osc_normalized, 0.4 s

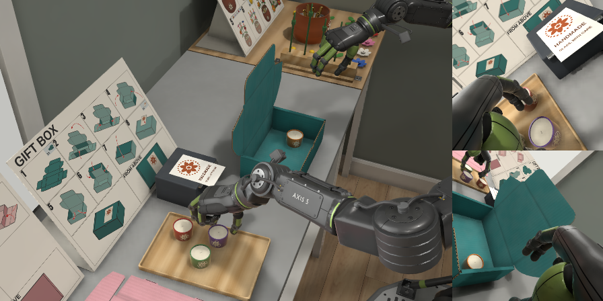R 508 -164 191, 31 18 -93, 57 75 34, 60, tips 15 10 124, 24 84 125, 6 84 125, -10 41 66, -22 39 59. L 596 340 64, 7 1 -100, -100 -1 -7, 61, tips 15 -8 124, 24 -85 125, 6 -85 125, -10 -40 66, -22 -39 60. Base. Camera 265 1055 948, 30 -70 -65, -91 -41 1

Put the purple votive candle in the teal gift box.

[0.000, 0.000, 0.000, 0.000, 0.000, 0.000, -0.24, 0.000, 0.000, 0.000, 0.000, 0.000, 0.000, 0.000, 0.000, 0.000, 0.000, 0.000, 0.000, 0.000, 0.000, 0.000, -0.007, 0.006, -0.194, 0.000, 0.003, 0.007, 0.14, 0.000, -0.072, 0.000, -0.003, 0.060, 0.000, 0.000, 0.057, 0.000, 0.000, 0.000, 0.000, 0.002, 0.000, -0.006, 0.000, 0.000, 0.000]
